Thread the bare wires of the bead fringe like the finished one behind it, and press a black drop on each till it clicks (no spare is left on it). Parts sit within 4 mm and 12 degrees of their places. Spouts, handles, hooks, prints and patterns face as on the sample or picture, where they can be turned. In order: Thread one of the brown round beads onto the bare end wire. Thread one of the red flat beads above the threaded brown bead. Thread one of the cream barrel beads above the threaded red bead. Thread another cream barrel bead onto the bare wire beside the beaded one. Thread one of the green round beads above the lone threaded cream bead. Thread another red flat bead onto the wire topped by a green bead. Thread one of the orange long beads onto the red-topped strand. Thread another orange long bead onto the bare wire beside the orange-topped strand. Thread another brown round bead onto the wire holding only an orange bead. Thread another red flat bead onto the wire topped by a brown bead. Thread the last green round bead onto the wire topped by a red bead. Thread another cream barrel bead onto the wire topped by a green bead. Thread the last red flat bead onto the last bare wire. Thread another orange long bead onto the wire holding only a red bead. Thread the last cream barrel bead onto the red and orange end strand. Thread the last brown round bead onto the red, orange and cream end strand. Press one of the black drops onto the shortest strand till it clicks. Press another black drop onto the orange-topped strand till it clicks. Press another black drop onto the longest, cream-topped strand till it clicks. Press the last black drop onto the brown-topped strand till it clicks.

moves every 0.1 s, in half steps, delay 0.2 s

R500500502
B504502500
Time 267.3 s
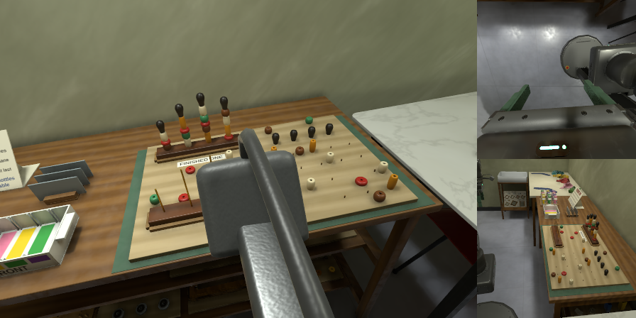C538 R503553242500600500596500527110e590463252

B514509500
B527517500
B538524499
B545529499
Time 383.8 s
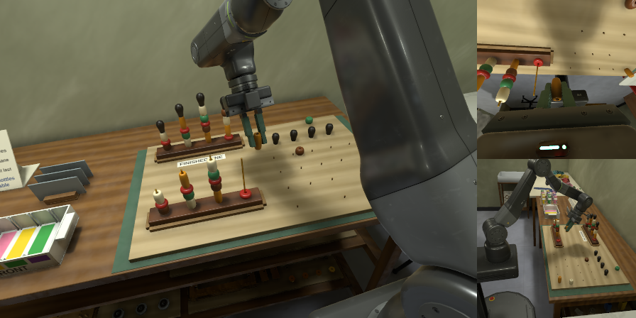C538 R502592379516587453595499531019e518488336

R474484475498512500500
R489492488500506500500
R497496497
hold
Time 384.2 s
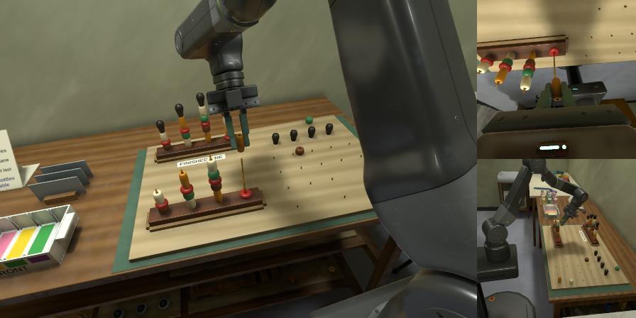C538 R493587372510587451598500519019e518484330

R502500500
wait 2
R503500487
R507502476
R507504478
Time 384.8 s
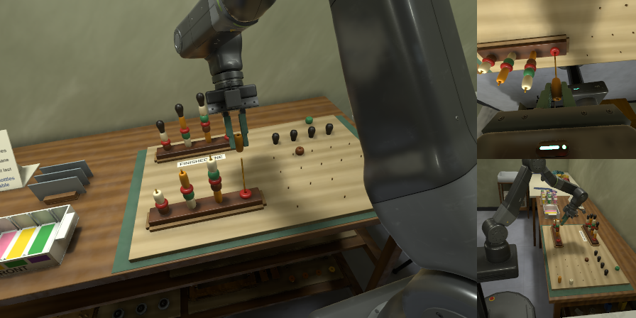C538 R492587372509587451598500518019e518484329

R505506487
R503508493
R501512496
R502520498
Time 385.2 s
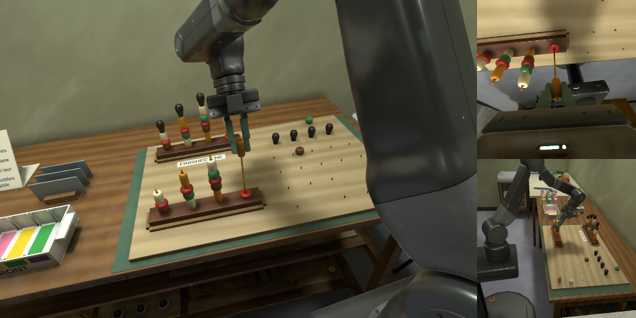C538 R493588368509587451598500518019e518483327

R502528498
R502546500
R502560500
R502566500
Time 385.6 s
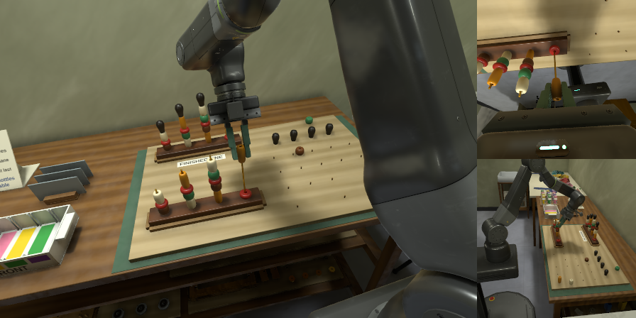C538 R493593367509587451598500518019e517484329

R502566498
R502568498
R502564498
R502542500
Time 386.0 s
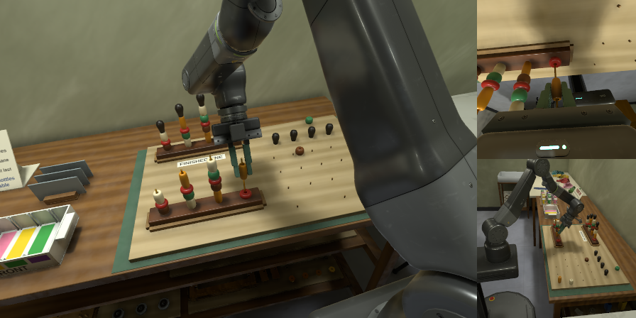C538 R493607367509587451598500518019e513490335

R502518500500500502512
R502506498
R502500498
hold
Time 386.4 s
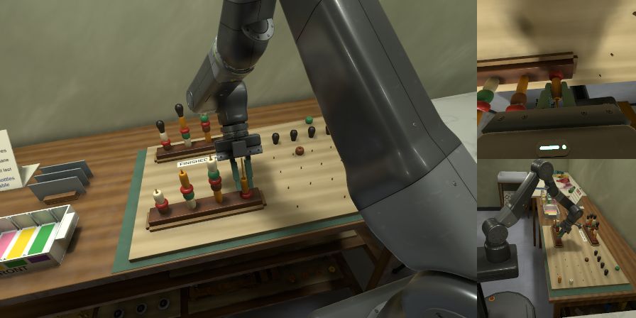C538 R493617367509587451598500518019e510495339

hold
hold
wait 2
R501492504500500500506
R498480511
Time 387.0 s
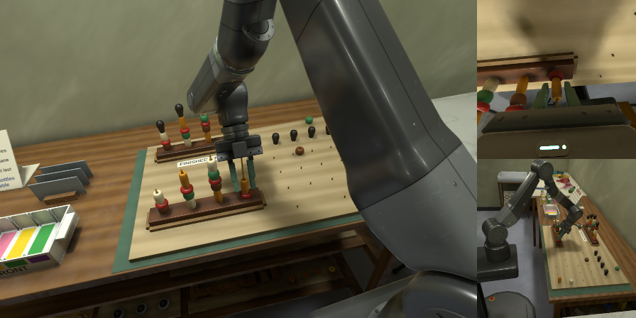C538 R493617367509587451598500518031e510495339

R500466520
R505454532500498498500
R523454538500494498500
R551468536498490500500
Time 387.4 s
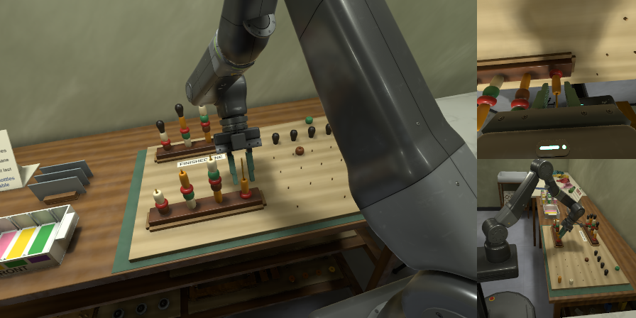C538 R493612371509587451598500518034e511494339

R580482529498486500500
R597494523500484500500
R604500516502482500500
R607504513502482500500
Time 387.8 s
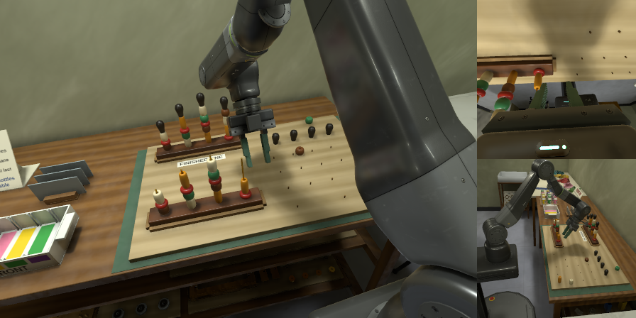C538 R506606378513586451596500526037e516493341

R607504511500484500500
R607506513500484500500
R607506513500482500500
R607506511502482500500
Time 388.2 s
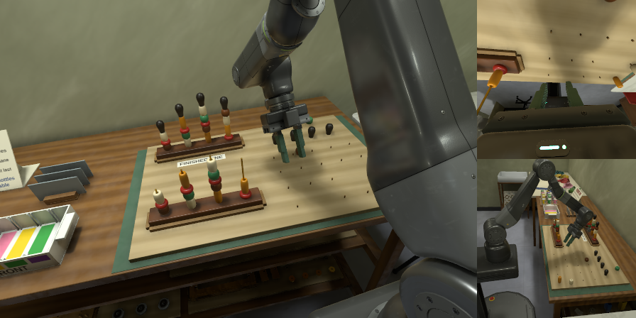C538 R529607381519586453592500538037e526491343

R607504511502482498500
R607506513500482498500
R605508511500482498500
R605508511502484500500
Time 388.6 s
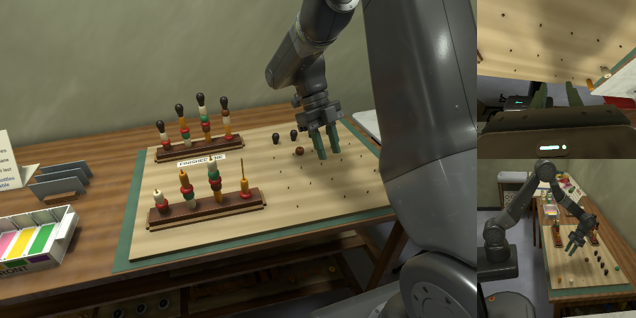C538 R552608384525587457587500550037e536490346

R605508511502484500500
R605510511500482500500
R595520511500484498500
R580530511502486498500
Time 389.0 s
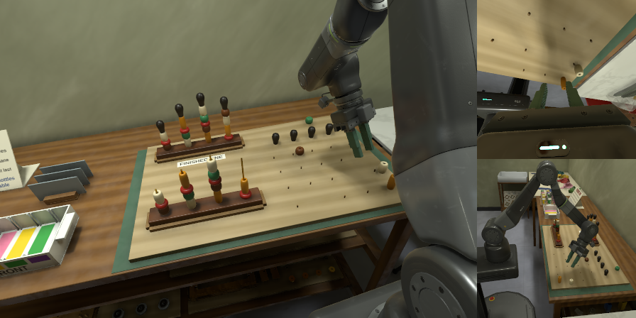C538 R576610387530587460580501560037e547491349

R553536507502490500500
R525532501
R506522499
hold
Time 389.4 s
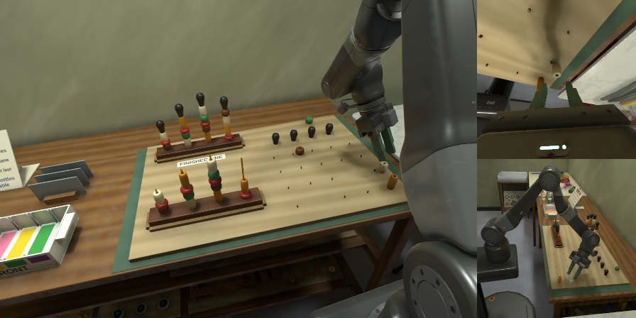C538 R591617389533587463574501567037e555495354

R498500498
hold
hold
R500506498
R500522498
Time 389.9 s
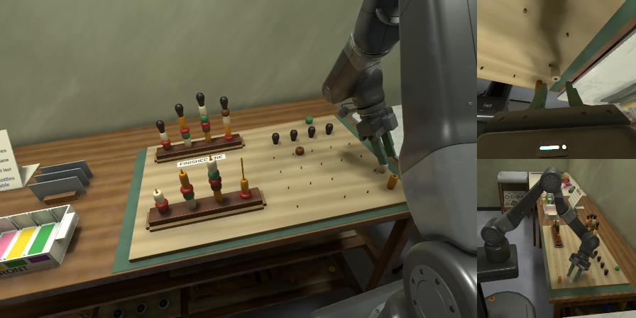C538 R591619389533587463574500567037e556496355

R498534498
R498536498
R500528498
R500518498
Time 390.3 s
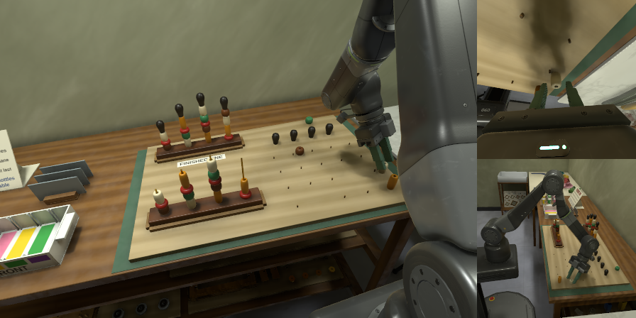C538 R591624389533587463574500567037e556499358

R500508498500500500482
hold
hold
hold
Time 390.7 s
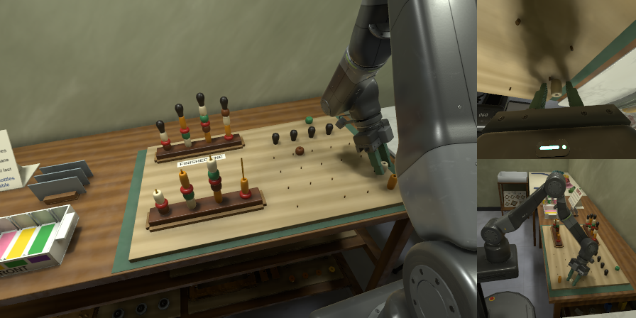C538 R591628389533587463574500567037e556502360

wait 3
R500498498500500500496
hold
hold
R498484498
R493468497
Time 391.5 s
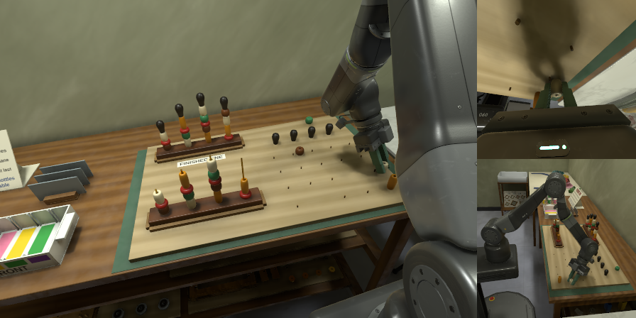C538 R591628389533587463574500567022e556502360

R472452492502504500500
R444442488500510500500
R420444483500514500500
R406454482500516500500
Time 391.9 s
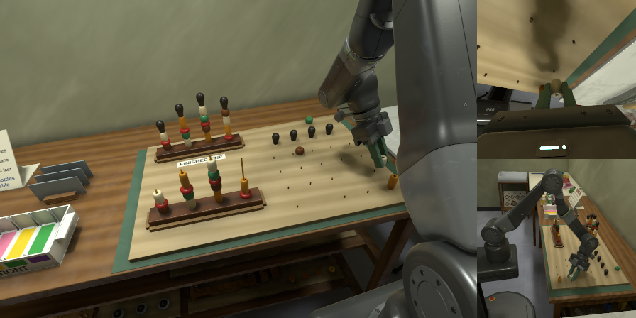C538 R587620388533587463575500566021e554498357

R399462480498516500500
R399464480498516500500
R397466480500518500500
R397466480500518502500
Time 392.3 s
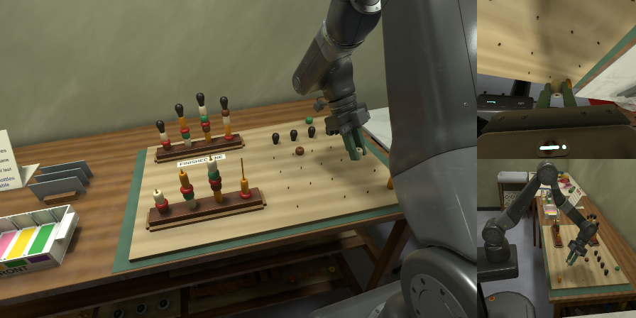C538 R566611385529586459582500557021e544491349

R397468480500518502500
R397468480498518500500
R397468480498518500500
R397468480500518502500
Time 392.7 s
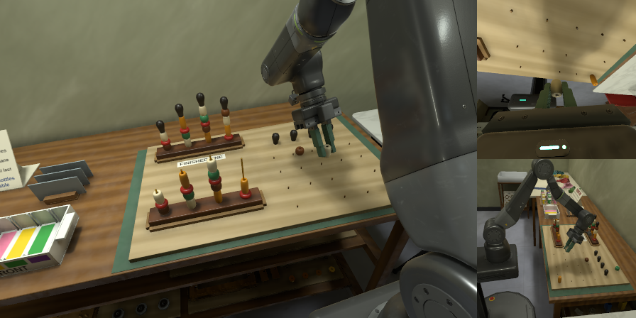C538 R544604381523587456589499546021e535487342

R397468480500518502500
R397468480500518500500
R398468482500516500500
R399468480500516502500
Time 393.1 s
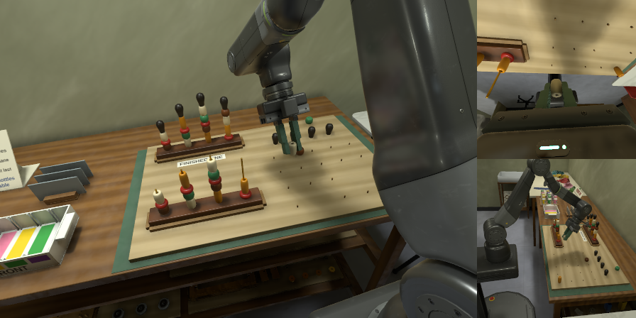C538 R521597377517587453594500534021e527485337

R405470480498516502500
R416474482498516502500
R440482487500512500500
R463488492500506500500
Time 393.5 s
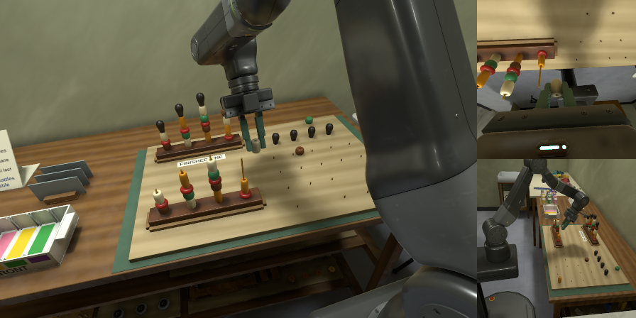C538 R500590373512587451597500522021e520484332

R485494495
R498498498
hold
hold
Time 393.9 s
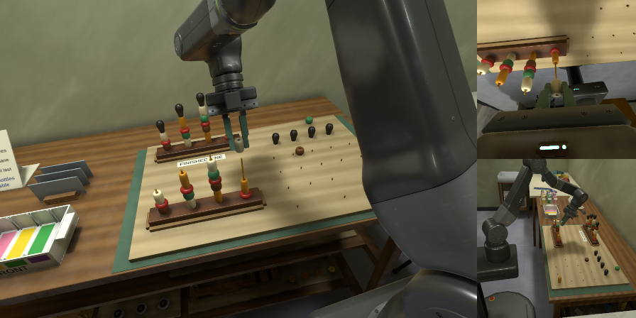C538 R492588372509586451598500518021e517485330

hold
R503500487
R507500476
R507502476500502502500
R505506485
R502510491500500500500
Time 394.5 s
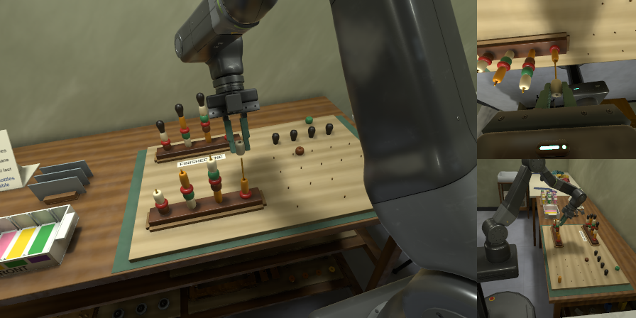C538 R493588369509587451598500518021e518484329

R501512496
R502518498
R502528500
R502540500
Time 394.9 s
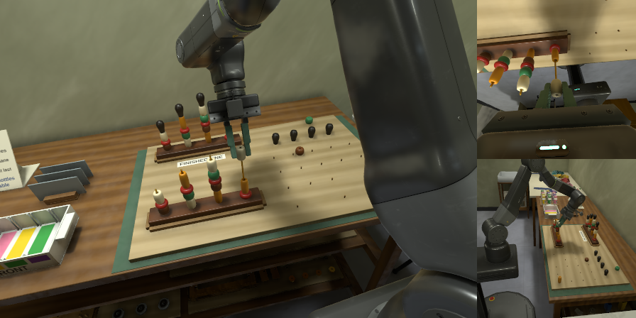C538 R493591367509587451598500518021e518483328

R502548500
R502550498
R502548498
R502534498
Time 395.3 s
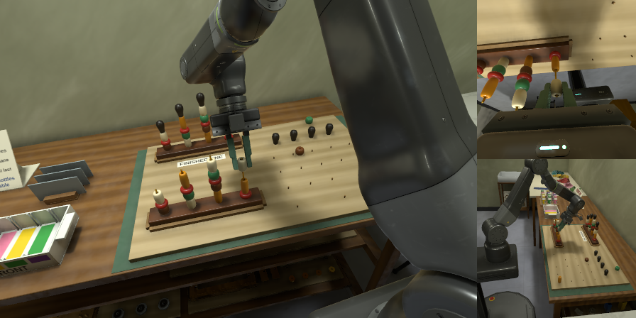C538 R493601367509586451598500518021e515487332

R502516500502500500513
R502504500
R502500498
hold
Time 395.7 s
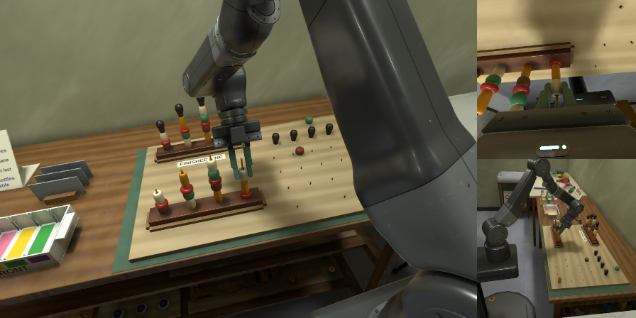C538 R493607367509587451598500518021e513490335

hold
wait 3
R501494504500500500508
R500482510
R501472522498498500500
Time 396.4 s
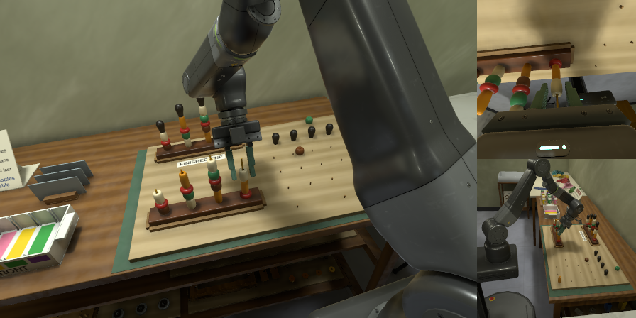C538 R493607367509587451598500518034e513490335

R504464536498494502500
R520472551500486500500
R543486562500478500500
R562502568500472500500
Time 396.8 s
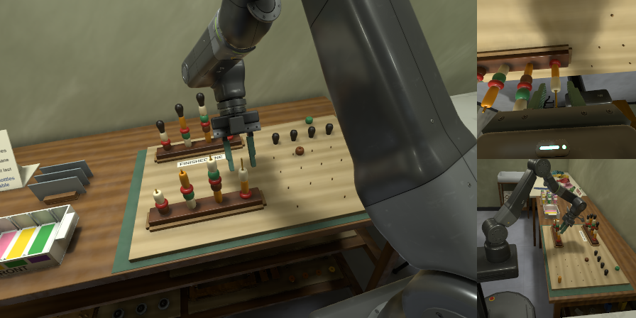C538 R493602373510587451598500520042e514490336

R573512570500470500500
R577518569500468500500
R578522566500468500500
R578524564502468500500
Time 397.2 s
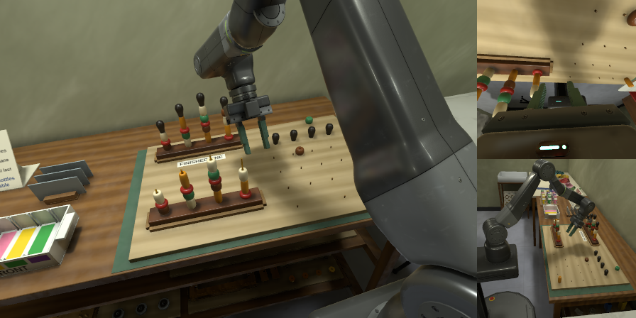C538 R505601387519586453592501538042e516495344

R576526565502468500500
R576530565502468500500
R576532565502468500500
R568538558502472500500
